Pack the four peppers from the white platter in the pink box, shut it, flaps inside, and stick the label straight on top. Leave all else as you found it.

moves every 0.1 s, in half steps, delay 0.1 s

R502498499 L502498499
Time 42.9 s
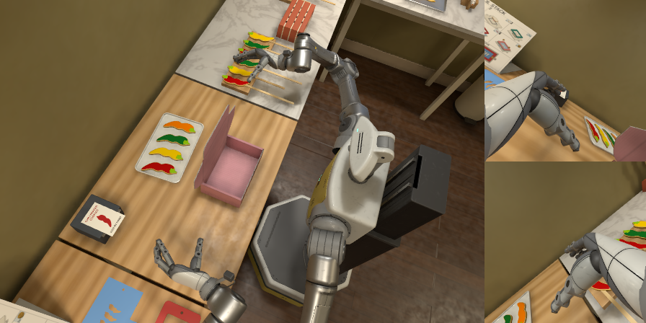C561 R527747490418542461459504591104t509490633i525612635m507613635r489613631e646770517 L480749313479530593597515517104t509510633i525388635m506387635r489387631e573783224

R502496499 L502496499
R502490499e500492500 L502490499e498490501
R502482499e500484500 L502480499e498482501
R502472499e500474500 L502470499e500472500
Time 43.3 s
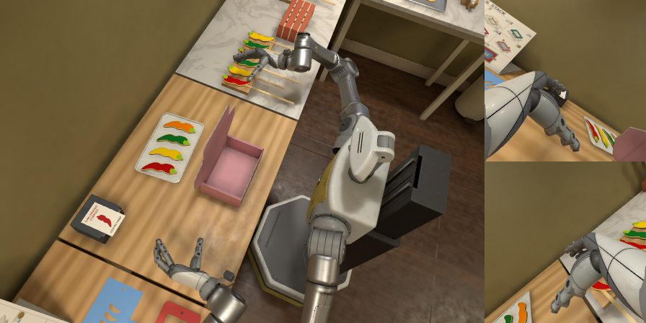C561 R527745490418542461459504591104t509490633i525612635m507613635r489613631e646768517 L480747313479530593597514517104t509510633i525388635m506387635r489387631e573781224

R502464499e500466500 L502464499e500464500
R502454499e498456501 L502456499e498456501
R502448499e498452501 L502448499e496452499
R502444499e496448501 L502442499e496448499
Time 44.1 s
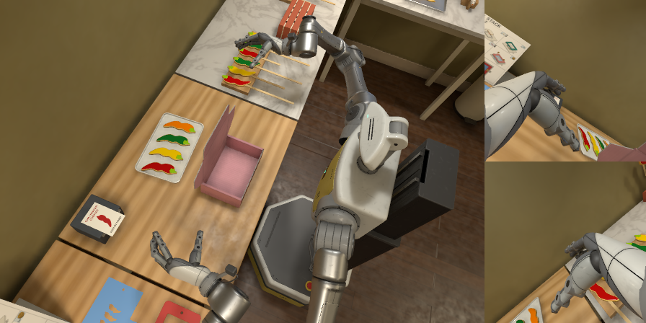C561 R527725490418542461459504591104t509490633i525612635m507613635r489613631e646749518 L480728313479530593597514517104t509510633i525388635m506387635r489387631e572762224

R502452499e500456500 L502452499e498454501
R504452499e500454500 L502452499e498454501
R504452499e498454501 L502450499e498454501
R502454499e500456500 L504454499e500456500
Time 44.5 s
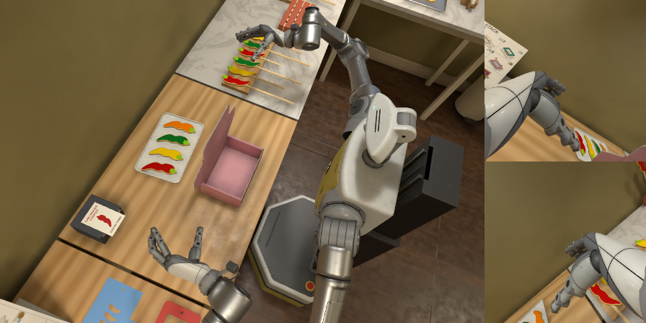C561 R527716490418542461459504591104t509490633i525612635m507613635r489613631e646740518 L480718313479530593597514517104t509510633i525388635m506387635r489387631e572753224

R502454499e498456501 L504454499e500454500
R502456499e500456500 L502456499e500456500
R502454499e500456500 L502454499e498454501
R502452499e498454501 L502452499e498454501
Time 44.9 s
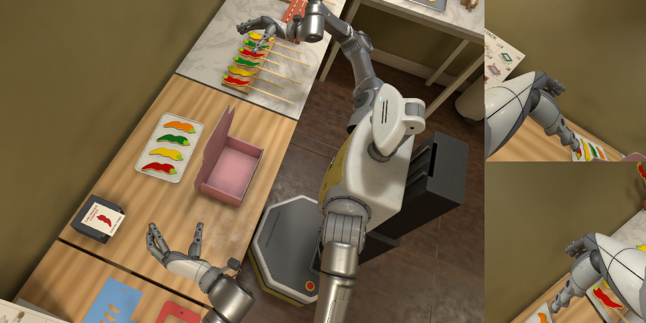C561 R527707490418542461459504591104t509490633i525612635m507613635r489613631e646730518 L480709313479530593597514517104t509510633i525388635m506387635r489387631e572744224

R502454499e500458500 L502454499e498454501
R504452501e500454500 L502452499e498452501
R502452501e500454500 L502452499e498452501
R502452499e500454500 L504452501e498454501
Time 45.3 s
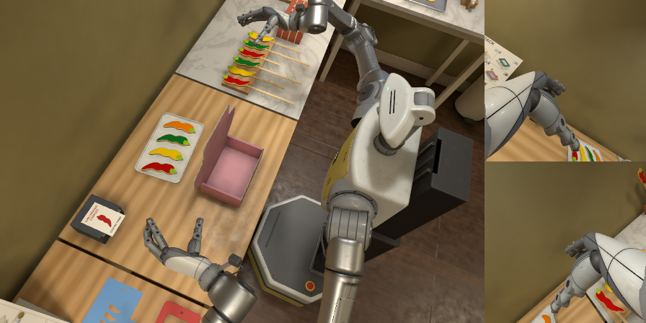C561 R527697490418542461459504591104t509490633i525612635m507613635r489613631e646721518 L480699312479530593597514517104t509510633i525388635m506387635r489387631e572734224

R502454499e498456501 L502452501e498454501
R504454499e498456501 L502452499e498454501
R502452499e498456501 L502452499e498452499
R502454499e498458501 L504456499e500456500
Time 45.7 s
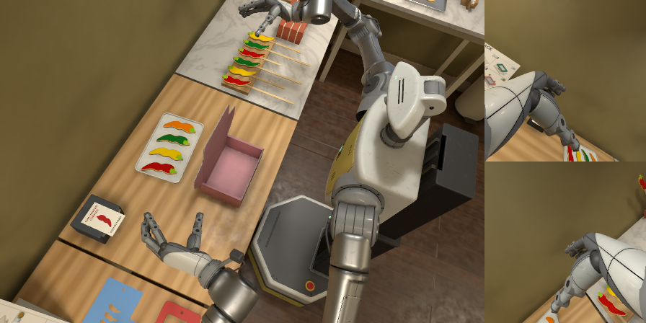C561 R527688490418542461459504591104t509490633i525612635m507613635r489613631e646712518 L480690313479530593597514517104t509510633i525388635m506387635r489387631e572725224

R502456499e500458500 L502456499e500456500
R504458499e502458499 L502456499e500456500
R504460499e502460499 L502460499e501458502
R502468501e501468498 L504468499e502466501
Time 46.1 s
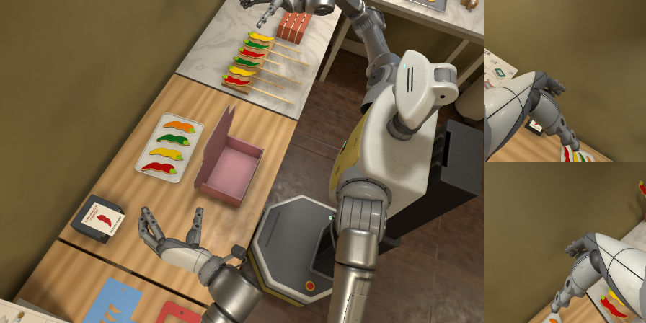C561 R527679490418542461459504591104t509490633i525612635m507613635r489613631e646703517 L480681313479530593597514517104t509510633i525388635m506387635r489387631e573716224

R502478499e499478498 L504478499e502476501
R502488499e500488500 L502488501
hold
L502496499
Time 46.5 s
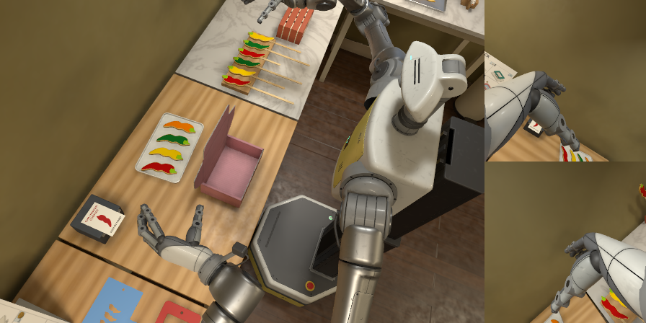C561 R527677490418542461459504591104t509490633i525612635m507613635r489613631e647700517 L480679313479530593597514517104t509510633i525388635m506387635r489387631e573713224

hold
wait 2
B503497501
B510488504
B517478506
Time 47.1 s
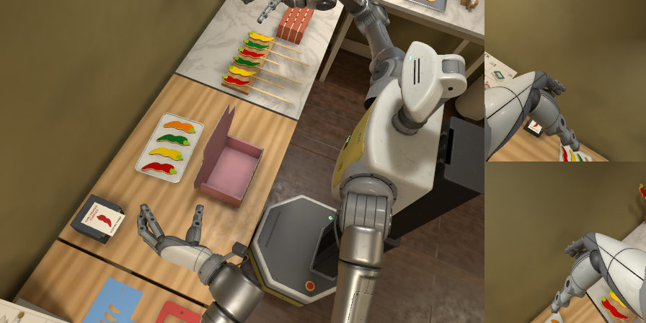C561 R527676490418542461459503591104t509490633i525612635m507613635r489613631e645700519 L480679313479530593597515517104t509510633i525388635m506387635r489387631e573713226

B519474507
B514481505
hold
hold
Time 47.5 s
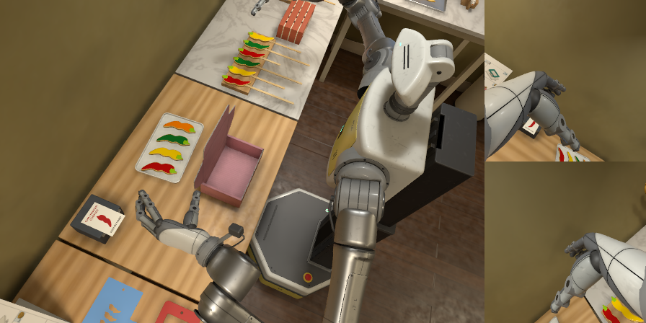C561 R521678502419542459457505590104t509490633i525612635m507613635r489613631e641700529 L477679324477531592597515519104t509510633i525388635m506387635r489387631e573713235

hold
hold
hold
hold
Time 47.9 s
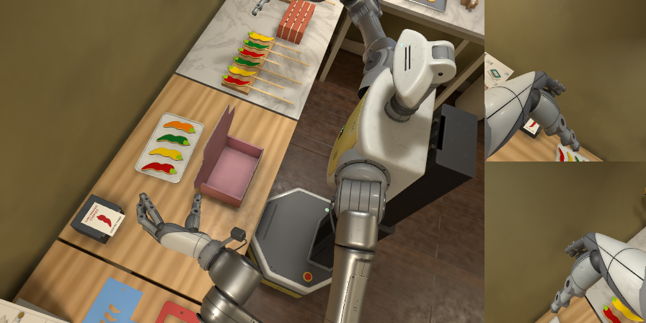C561 R522676498419542460457503590104t509490633i525612635m507613635r489613631e641700528 L478679319477530593597514519104t509510633i525388635m506387635r489387631e573713234

hold
hold
hold
hold
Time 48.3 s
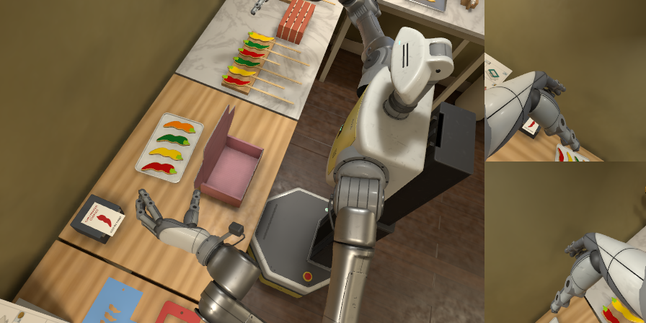C561 R522677499419542460457504590104t509490633i525612635m507613635r489613631e641700529 L478679321477530593597515519104t509510633i525388635m506387635r489387631e573713234

hold
Ri499500500m500493500r500498500
Ri496500500m499472494r499479500
Ri493500500m499446474r499445485
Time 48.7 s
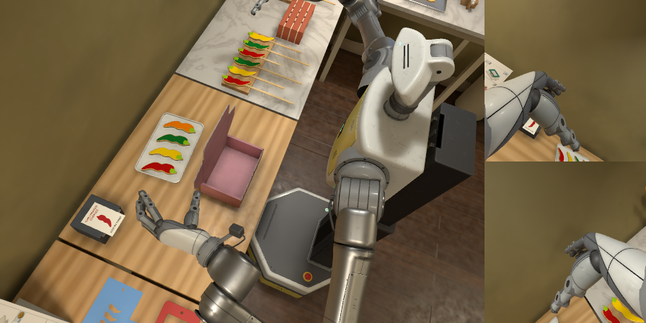C561 R522677499419542460457504590104t509490633i524612635m506608635r489611631e641700529 L478679321477530593597514519104t509510633i525388635m506387635r489387631e573713234

Ri493500499m500445451r500437458
Rm501466457r501456444
Rm501489476r502484457
Rm501498492
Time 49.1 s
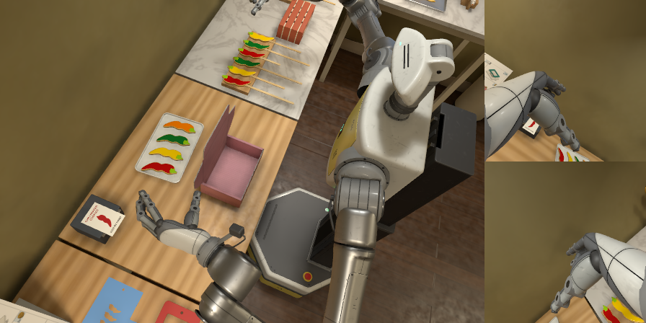C561 R522677499419542460457504590072t509490633i517608636m506548588r488544583e641700529 L478679321477530593597514519104t509510633i525388635m506387635r489387631e573713234

Rm500499494r501500494
R501500496498500499500t501504501i500501500 L502498501501500498500t500498501i500502501m500502500r500502500
R495502474486496493500t501507501i500498500 L508494514512502484500t501495501i500505501m500505500r500505500
R488508449472494487500t502510501i500494500 L512490528527506468500t501492500i500508500m500508500r500508500
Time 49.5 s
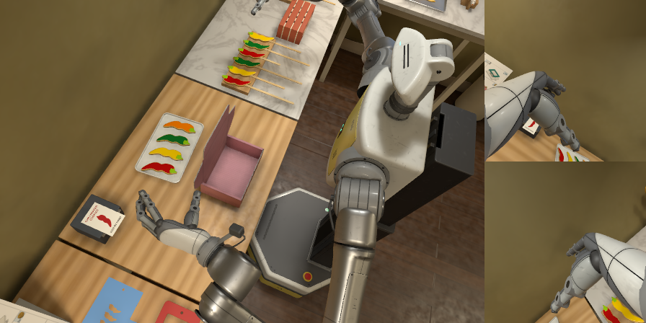C561 R521677498419542459457505590069t509492634i517608636m507547581r490543572e639699529 L478679321478529593597513519104t509509633i525389635m506388635r489388631e572712234

R482514432455492479500t502510500i500491500 L510492539538506450500t502491500i500508499m500510500r500510500
R477520430445490473500t502510500i500490500 L506498538544506441500t502490500i500506499m500511500r500511500
R478522440439488473500t502509497i500490496 L501506535547502436500t502490500i500506499m500511500r500511500
R480524456436490471500t502509494i499490493 L497514528548500433500t502489500i500508500m500511500r500511500e483478498
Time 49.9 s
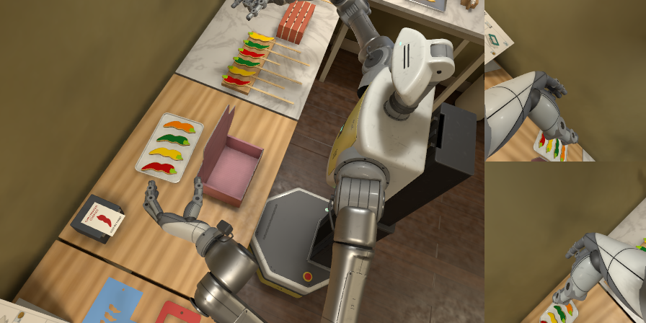C561 R517680484428537441455540580050t511505634i517597636m506547580r490543572e625701529 L480677329489508599595473513081t511497634i525400636m506401635r489401631e568707233

R484524471436494470500t502510491i499491491 L496522522546498434500t502489500i500510500m500511500r500511500e491482496
R482526480438498469500t503510490i500491491 L492526517546496434500t502489500i500510500m500511500r500511500
R482528486440502468500t501504495i500496495 L489528513544492432500t502490500i500510500m500511500r500511500
R479528491439504467500t501502497i501496497e459542480 L489530511544490432500t502491500i500511500m500511500r500511500
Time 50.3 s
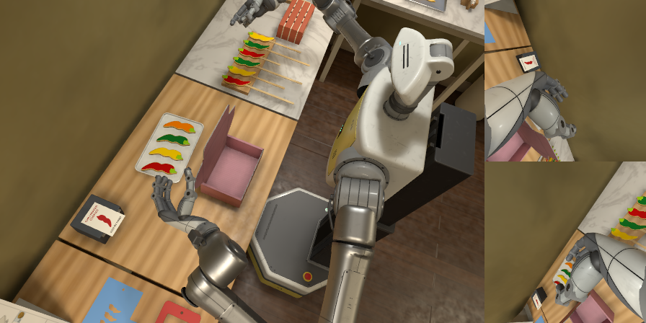C561 R514685478437521426466579551031t514518624i516583625m506547580r490543572e616709526 L477681333484481597571430498054t513484634i525412635m506415635r489415631e566704233

R480528495441508466500i500498499e459540478 L489530511542490433500t501491500i500511500m500505500r500505500
R478530496443512464500t500502499 L489530511542488433500t501493500i500507500m500505500r500505500
R476530496445516463500t501503500 L489528511542488433500t500498500i500505500m500504500r500504500
R474530495446518461500t500502501i501496499m500500499r500500499 L490528511542486431500t500498500i500504500r500503500
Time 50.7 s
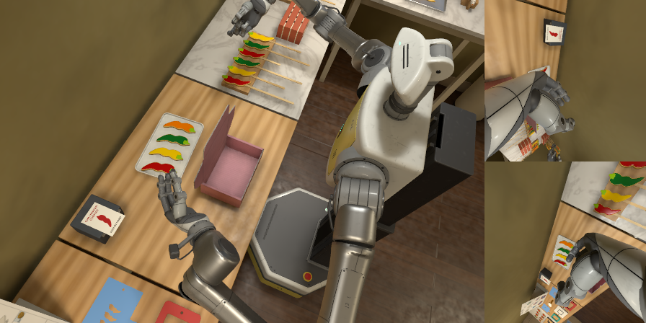C561 R508690476435506424492599514029t514519622i517581623m506547580r490543572e609716521 L473687335463465586532408476034t515474634i525423635m506424635r489423631e565702233

R474530495450522460500t500500501i500500501m500501500 L490526511540484431500t500494499i500505499m500502499
R474530495451526457500t500501500i500498500m500501500 L490526511540484431500t500501500i500501500m500501500
R472530497455530456500t500501499i499502500m500500501 L490526509538484432500t500499500i500501500
R470530498457532456500i500501500 L490526509538482432500t500502501i500499501
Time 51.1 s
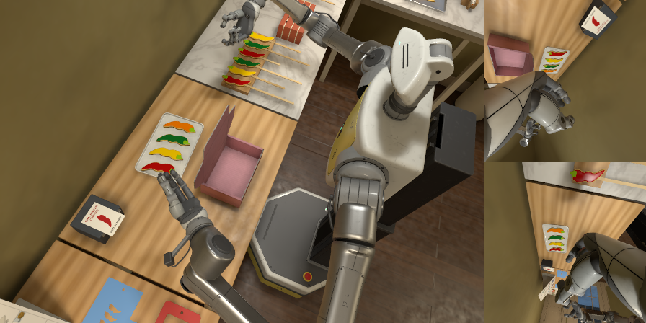C561 R502697476424501435521595477027t515520623i517579623m506548580r490543571e604720518 L470692337437466570491414451029t515472634i525427635m506427635r489425631e562697232

R469530500461534456500 L490524509537482430500
R467530501463536456500 L490524509539482429500
R466530503465540454500e472504487 L489522507538480432500
R464532504467542453500 L491522506538480432500
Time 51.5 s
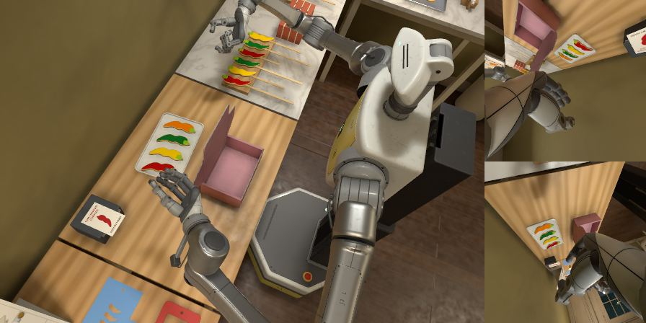C561 R494704476412512454539575446026t515521622i517580624m506547581r490543571e599721516 L466699338416487553462443427030t515473634i525426636m506427635r489425631e558691233

R462532504468542457500 L491522506538480432500
R462534506470544456500 L491522505538480432500
R460534506468546459500 L491522505535478431500
R460534505468548459500 L491522505535478431500
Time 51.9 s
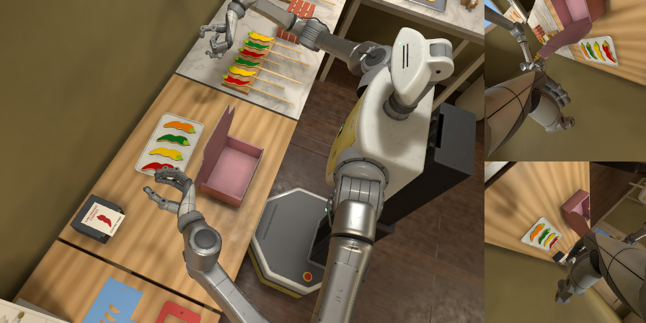C561 R486712478409534476538546420026t515521622i517580624m506547581r490543571e593720514 L463705338410518541457486411030t515473634i525426636m506427635r489425631e555687234

R461536502469548461500 L491520505538478432500
R461536502469548461500 L490520503538478432500
R463536500467548461500 L492522500536478432500
R462536498465548462500 L492522500536478432500
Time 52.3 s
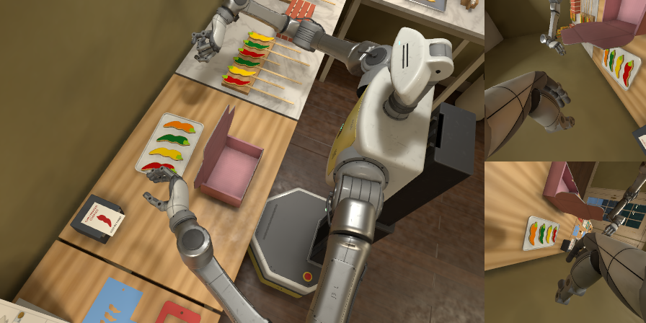C561 R477721479417556496516518403026t515521622i517580624m506547581r490543571e587720511 L461711339422550537475528407030t515473634i525426636m506427635r489425631e551684235

R464536495465546462500e462506475 L492520502536476432500
R465538495465546462500 L492522500534476433500
R467538492465546462500 L491522498533474431500
R466538490466544459500 L491522498533474431500
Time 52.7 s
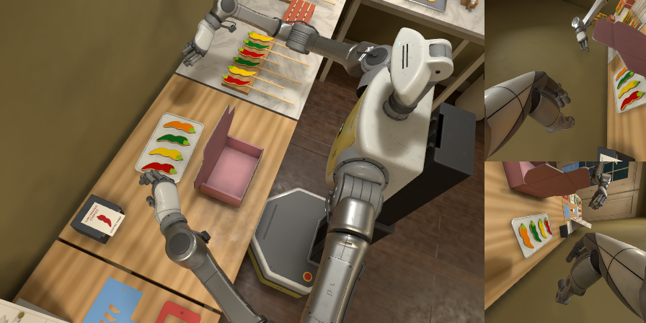C561 R470730479437577504485492401026t515521622i517580624m506547581r490543571e580720507 L459718339446573541511555417030t515473634i525426636m506427635r489425631e548682236

R468538488466544459500 L491522498534472433500
R470538489466544457500 L493524496534472433500
R476538488466544457500 L495526495534470433500
R482536486468542457500 L494528493532470433500
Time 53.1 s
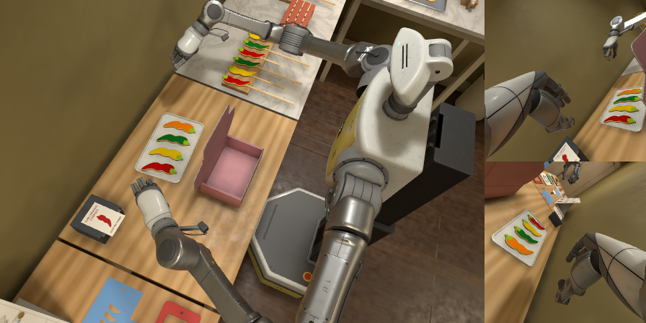C561 R464739476464593498451480415026t515521622i517580624m506547581r490543571e572718502 L458723339476581553554557438030t515473634i525426636m506427635r489425631e545680238

R490532484470542456500 L495530491530470434500
R495528483471542454500 L494530487530468434500
R505522480471542454500 L497532482530466434500
R515516479474542455500 L498534478529466436500
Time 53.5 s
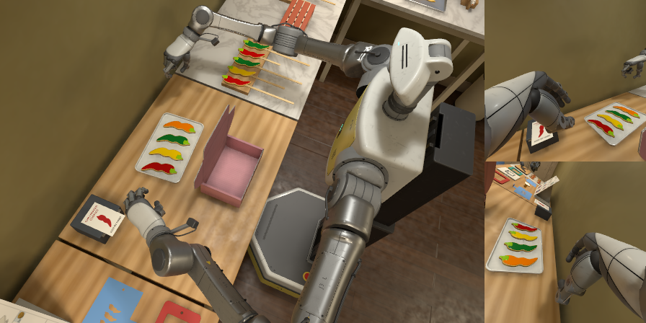C561 R462746472493598484423484438026t515521622i517580624m506547581r490543571e566716498 L457730337500573569587533465030t515473634i525426636m506427635r489425631e543677239

R521510480479538462500 L502532475524470444500
R523504484483530469500 L502526477519474454500
R516502491491518482500 L505514486509484473500
R508498498496506493500
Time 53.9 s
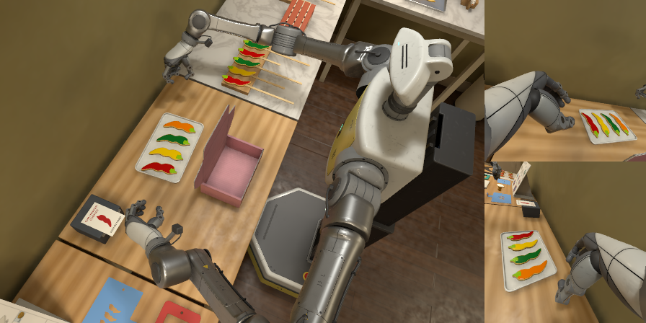C561 R467748467512594469408499460026t515521622i517580624m506547581r490543571e567715498 L457736333510557581599501487030t515473634i525426636m506427635r489425631e542673240

hold
R502498501
L504498501
hold
R504498501
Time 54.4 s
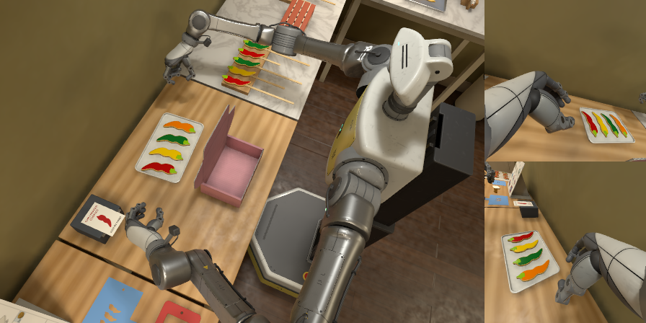C561 R467748467514594469408500461026t515521622i517580624m506547581r490543571e566715498 L457736333510557581599500488030t515473634i525426636m506427635r489425631e542673240

R505496503
R505496503
hold
hold
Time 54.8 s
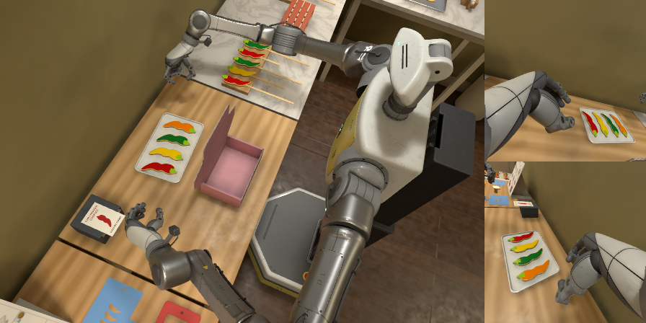C561 R467748467513594469408500461026t515521622i517580624m506547581r490543571e567715498 L457736333510558581599500487030t515473634i525426636m506427635r489425631e542673240

B500499501
B499496509
B498489524
B497482542
B496475557
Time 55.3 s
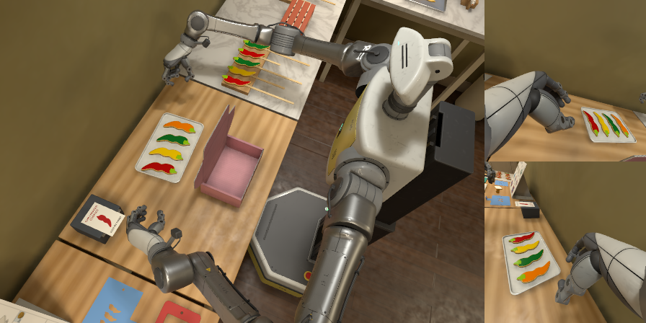C561 R464748462515594469410500457026t515521622i517580624m506547581r490543571e561715498 L460736327507558581600500492030t515473634i525426636m506427635r489425631e553673238

B495471566
B495468570
B496469569
B496473562
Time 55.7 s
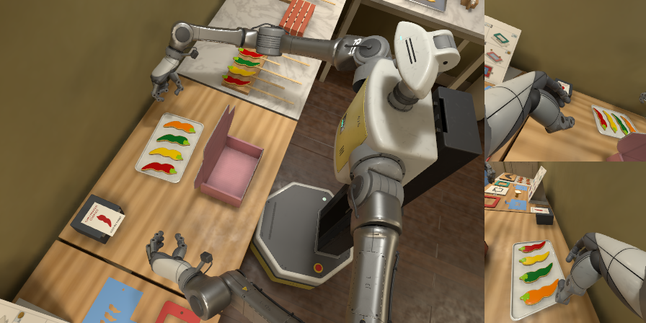C561 R457748441520594472419500441026t515521622i517580624m506547581r490543571e544715493 L478736308491558581599500511030t515473634i525426636m506427635r489425631e586673237

B497479550
B497485535
B499493517
hold
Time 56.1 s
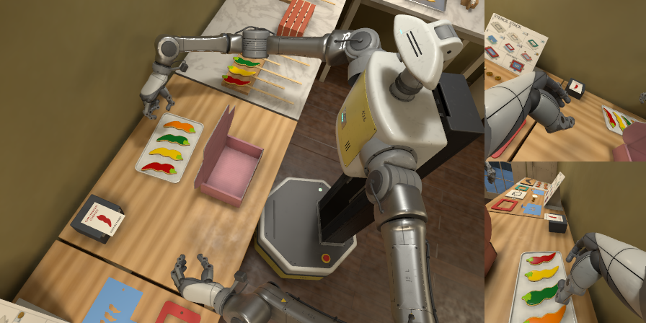C561 R453748426524594475428500431026t515521622i517580624m506547581r490543571e535715489 L491736296481558579597500523030t515473634i525426636m506427635r489425631e604673239

hold
hold
hold
hold
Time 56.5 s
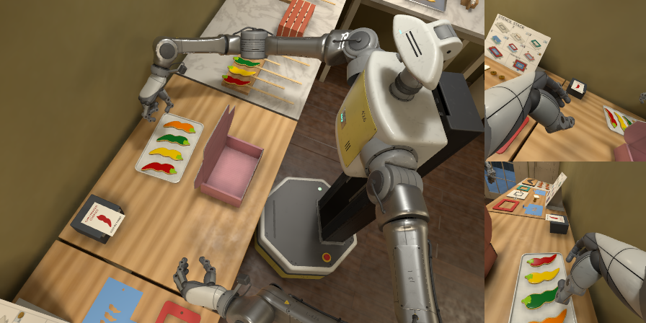C561 R453748425524594475428500431026t515521622i517580624m506547581r490543571e535715489 L491736296481558580597500523030t515473634i525426636m506427635r489425631e604673239

hold
hold
hold
hold
R504500498500498500500
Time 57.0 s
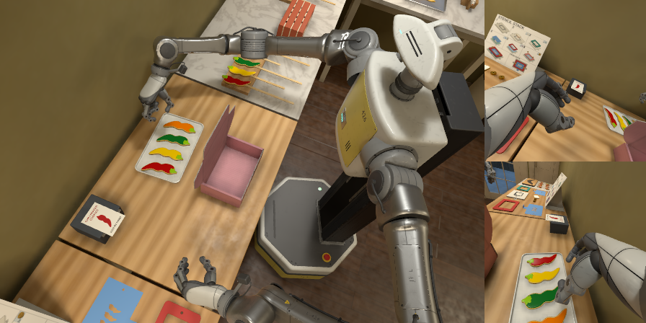C561 R453748425524594475428500431026t515521622i517580624m506547581r490543571e535715490 L491736296481558580597500523030t515473634i525426636m506427635r489425631e604673239

R509502487500494500500
R515508469498486502500e490496483
R521514452498478502500e486488479
R526520438496472502500e481486470
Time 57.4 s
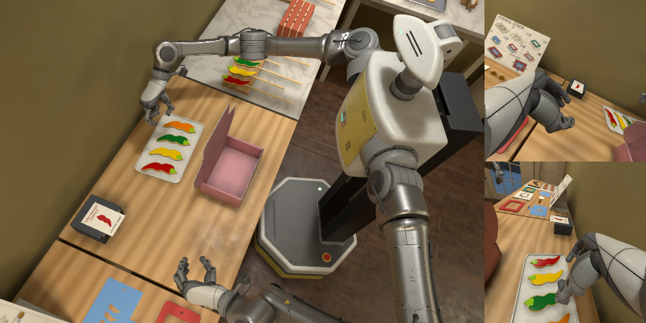C561 R455750420525594477434499425026t515521622i517580624m506547581r490543571e534714487 L491736296481558579597500523030t515473634i525426636m506427635r489425631e604673239

R531524427496468502500e480486462
R536528421496464502500e478484456
R538534423496462504500e477482453
R538538425495462506500e477480451
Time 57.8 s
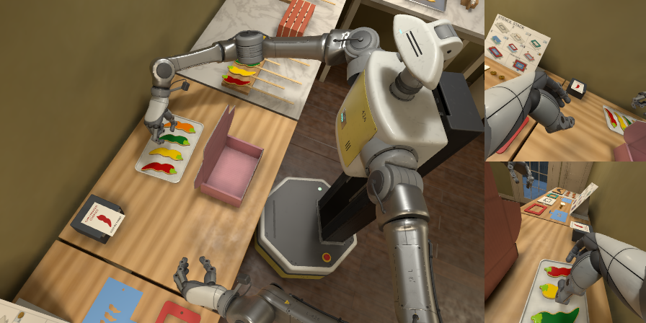C561 R462756404529594482455497411026t515521622i517580624m506547581r490543571e530711480 L491736296481558579597500523030t515473634i525426636m506427635r489425631e604673239

R533542435495466506500e477478449
R528542442495468508500e479478448
R517544455497472510500e481476446
R507542467499476512500e481476446
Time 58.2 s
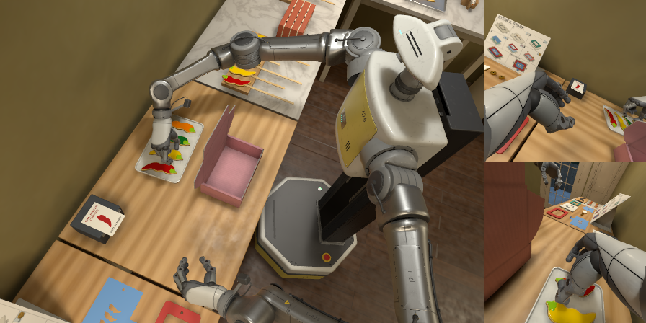C561 R467765392528595486477493403026t515521622i517580624m506547581r490543571e526706471 L491736296481558579597500523030t515473634i525426636m506427635r489425631e604673239

R496538481502478516500e485476450
R487534493504482519500e487478452
R478526502504486520500e488480459
R471520507506488521500e490478459
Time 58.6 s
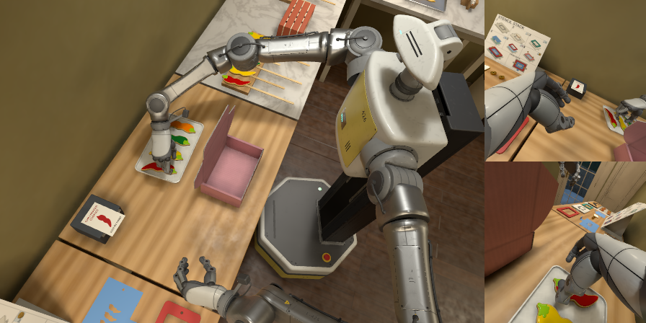C561 R464773389518598492492493401026t515521622i517580624m506547581r490543571e523701462 L491736296481558579597500523030t515473634i525426636m506427635r489425631e604673239

R467512511506490521500e492480461
R467504513506492521500e493484467
R470500515506494519500e496488476
R477500512505496515500e498492478
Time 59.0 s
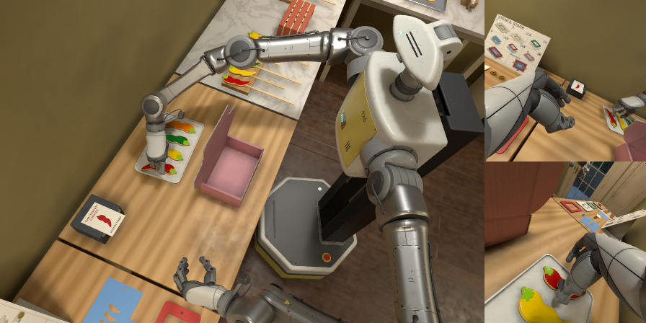C561 R456775392505600497499497400026t515521622i517580624m506547581r490543571e521696457 L491736296481558580597500523030t515473634i525426636m506427635r489425631e604673239

R485496509503496510500
R493498505
R500498504502500504500
hold
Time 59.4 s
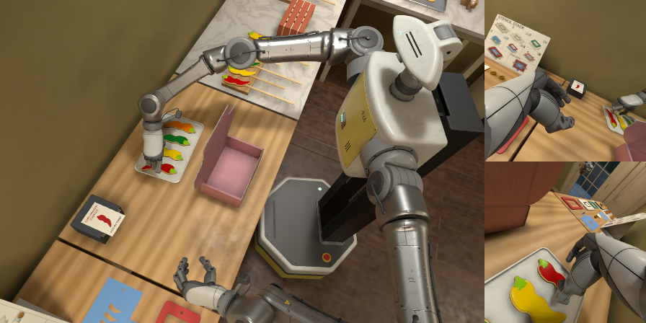C561 R453775392500600498500498400026t515521622i517580624m506547581r490543571e521695456 L491736296481558579597500523030t515473634i525426636m506427635r489425631e604673239

hold
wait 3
R506496503
hold
hold
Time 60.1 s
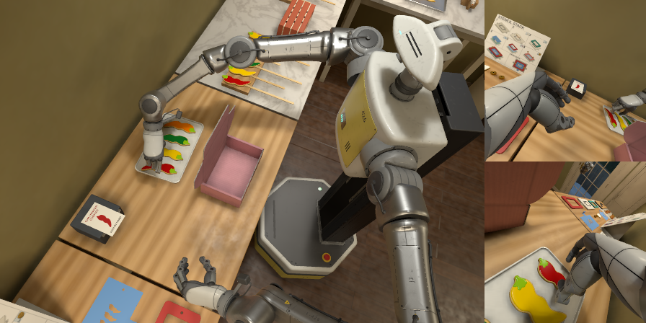C561 R453775393500600498500498400026t515521622i517580624m506547581r490543571e521694457 L491736296481558580597500523030t515473634i525426636m506427635r489425631e604673239

hold
R504520500t500499500i500501500
R504542500500502498500
R504550500
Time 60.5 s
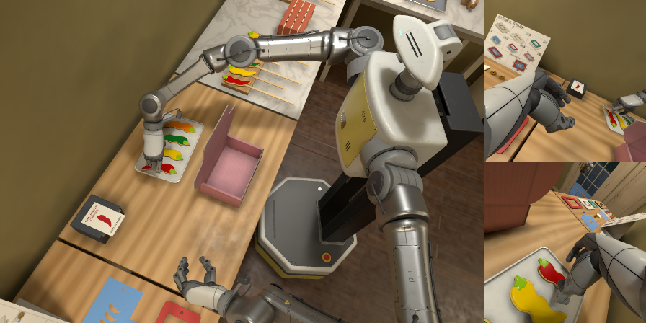C561 R453778392500600498500498400027t515521622i517581624m506547581r490543571e522699454 L491736296481558579597500523030t515473634i525426636m506427635r489425631e604673239

R504542500
R506534501
R506528503
R504516502
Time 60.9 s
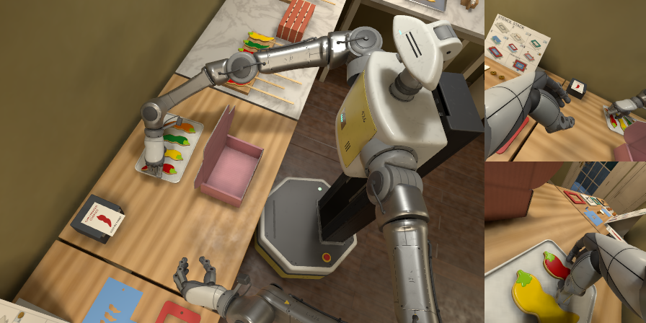C561 R453786392501600498499498400027t515520622i517580623m506547581r490543571e524708449 L491736296481558579597500523030t515473634i525426636m506427635r489425631e604673239

Rt500501501i499499501
Rt501504501i500496501
hold
R508510503t501505501i501496501
